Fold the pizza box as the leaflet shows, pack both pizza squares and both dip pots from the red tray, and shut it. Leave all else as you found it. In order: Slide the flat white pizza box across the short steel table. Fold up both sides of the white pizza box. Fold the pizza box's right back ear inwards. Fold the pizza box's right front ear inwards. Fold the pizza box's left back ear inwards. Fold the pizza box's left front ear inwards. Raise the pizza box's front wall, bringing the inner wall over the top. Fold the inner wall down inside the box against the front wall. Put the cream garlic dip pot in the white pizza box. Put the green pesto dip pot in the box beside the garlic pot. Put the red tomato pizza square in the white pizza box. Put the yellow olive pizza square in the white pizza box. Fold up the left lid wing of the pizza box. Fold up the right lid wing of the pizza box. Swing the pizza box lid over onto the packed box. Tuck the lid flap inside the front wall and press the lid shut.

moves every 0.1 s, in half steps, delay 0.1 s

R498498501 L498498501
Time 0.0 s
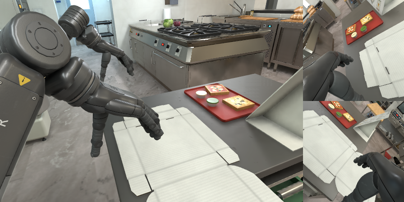C527 R482559325500600500586500551096t515488623i521606624m504606625r487607622l472604602e447551246 L464557416500600500414500449096t515512623i521394624m504394625r487393622l472396602e384535450

B500501499
B500504496
L496498500 B500509491
R495496503 B499514487
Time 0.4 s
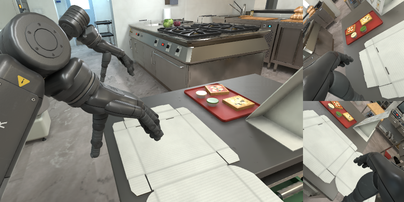C527 R482559325500600500586500550096t515488623i521606624m504606625r487607622l472604602e447551246 L465557416500600500414500450096t515512623i521394624m504394625r487393622l472396602e384535451

B499519482
B499524478
B500529473
B499533470
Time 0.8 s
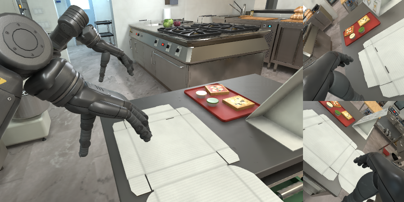C527 R476559325500600500589500546096t515488623i521606624m504606625r487607622l472604602e438551248 L464557417500600500411500454096t515512623i521394624m504394625r487393622l472396602e385535456

B499537465
B499541461
B500545457
B500549454
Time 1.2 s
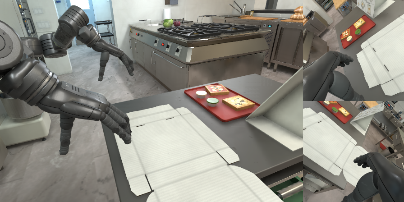C527 R466559326500600500593500536096t515488623i521606624m504606625r487607622l472604602e421551253 L463557418500600500407500464096t515512623i521394624m504394625r487393622l472396602e389535464

B500553451
B500556447
B500560443
B500562441
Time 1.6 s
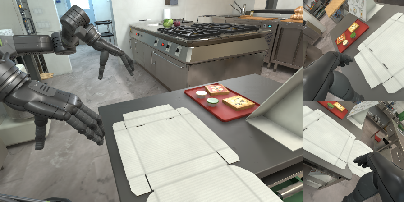C527 R452559329500600500598500522096t515488623i521606624m504606625r487607622l472604602e398551263 L463557421500600500402500478096t515512623i521394624m504394625r487393622l472396602e396535477

B500566438
B501568436
B501570434
B501573432
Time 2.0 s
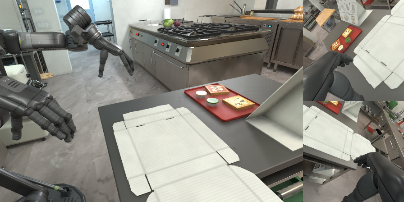C527 R435559335500600500600500504096t515488623i521606624m504606625r487607622l472604602e371551280 L462557424500600500400500496096t515512623i521394624m504394625r487393622l472396602e406535490

B501575430
B501576428
B501577427
B501579426
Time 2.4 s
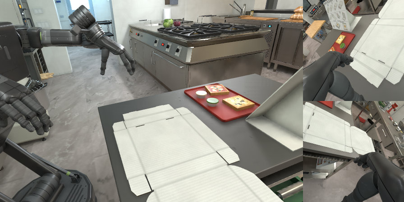C527 R418559346500600500599500484096t515488623i521606624m504606625r487607622l472604602e344551304 L463557427500600500401500516096t515512623i521394624m504394625r487393622l472396602e421535504

B502578427
B502578426
B502579425
B501579426
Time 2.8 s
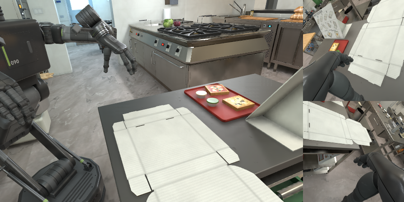C527 R403559361500600500593500463096t515488623i521606624m504606625r487607622l472604602e322551336 L464557431500600500407500537096t515512623i521394624m504394625r487393622l472396602e440535514

B501579426
B501577427
B502577427
B502576429
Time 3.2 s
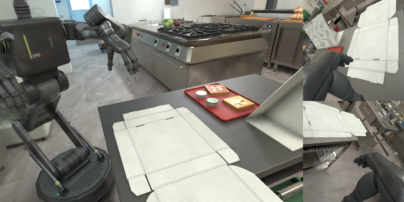C527 R391559379500600500583500444096t515488623i521606624m504606625r487607622l472604602e306551372 L465557434500600500417500556096t515512623i521394624m504394625r487393622l472396602e460535520

B501574431
B501571433
B501570434
B501567437
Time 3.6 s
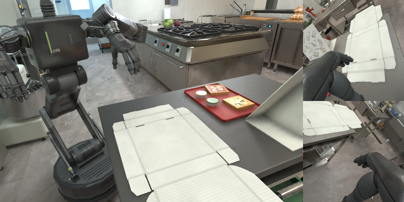C527 R384559397500600500570500429096t515488623i521606624m504606625r487607622l472604602e300551408 L468557436500600500430500571096t515512623i521394624m504394625r487393622l472396602e480535522

B500565438
B500561442
B500558446
B500555448
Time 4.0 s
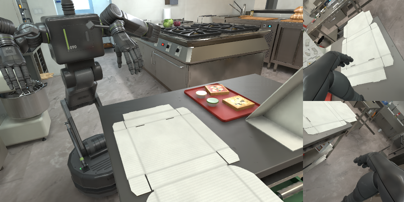C527 R381559414500600500557500418096t515488623i521606624m504606625r487607622l472604602e299551439 L471557438500600500443500582096t515512623i521394624m504394625r487393622l472396602e497535521

B500551452
B499547455
B499544459
B499540463
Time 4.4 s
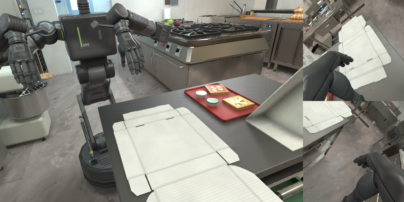C527 R381559427500600500545500411096t515488623i521606624m504606625r487607622l472604602e304551465 L473557439500600500455500589096t515512623i521394624m504394625r487393622l472396602e511535517

B500535467
B500531470
B500527475
B499522480
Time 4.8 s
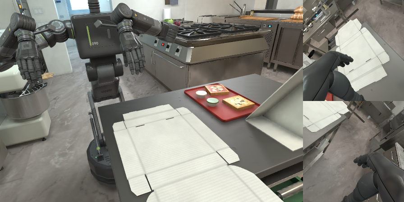C527 R381559436500600500537500407096t515488623i521606624m504606625r487607622l472604602e308551482 L474557439500600500463500593096t515512623i521394624m504394625r487393622l472396602e520535514

B499517484
B499512488
B500507493
hold
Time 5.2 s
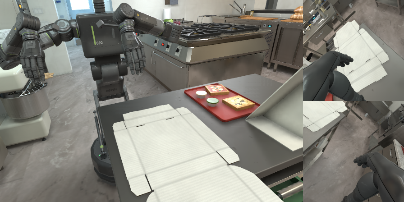C527 R382559441500600500533500405096t515488623i521606624m504606625r487607622l472604602e312551490 L475557440500600500467500595096t515512623i521394624m504394625r487393622l472396602e524535511

hold
hold
hold
hold
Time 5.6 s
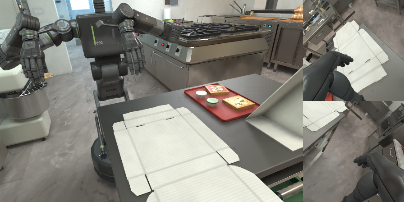C527 R382559440500600500532500405096t515488623i521606624m504606625r487607622l472604602e312551491 L475557439500600500468500595096t515512623i521394624m504394625r487393622l472396602e524535511

hold
hold
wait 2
R502496504 L502496504
Re502506495 Le500504496
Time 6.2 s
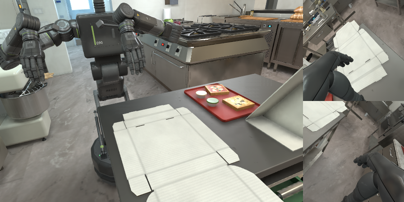C527 R382559440500600500532500405096t515488623i521606624m504606625r487607622l472604602e312551491 L475557440500600500468500595096t515512623i521394624m504394625r487393622l472396602e525535511

R502496504
R501496502e507518487 Le498512492
Re508520482 L501492502e499512489
Re511528478 Le497518486
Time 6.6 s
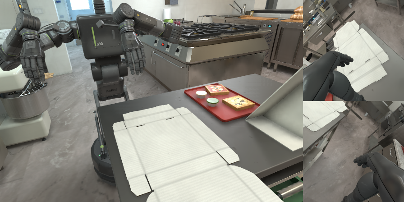C527 R382559440500600500532500405096t515488623i521606624m504606625r487607622l472604602e312552490 L475557440500600500468500595096t515512623i521394624m504394625r487393622l472396602e525536511

Re512528476 Le499518485
R502494504e514528472 Le499518485
Re515530469 Le500522482
Re518532466 Le497522481
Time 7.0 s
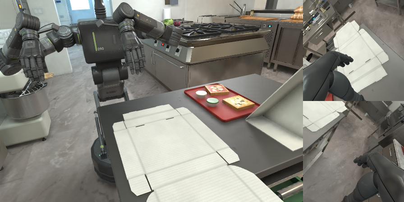C527 R382559440500600500532500405096t515488623i521606624m504606625r487607622l472604602e316559484 L475557440500600500468500595096t515512623i521394624m504394625r487393622l472396602e525541507

Re518532466 Le496522480
Re520530465 Le496522480
Re520528465 Le496522480
Re516524466 Le496522480
